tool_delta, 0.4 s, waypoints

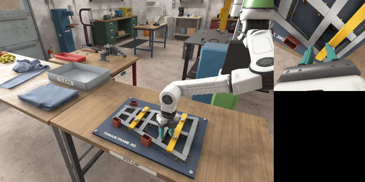R 138 577 569, 0 100 0, 95 0 32, 42. Base. Camera 658, -1 50 87, 100 1 0

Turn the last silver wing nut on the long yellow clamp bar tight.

R496530500501500494501 B500500500
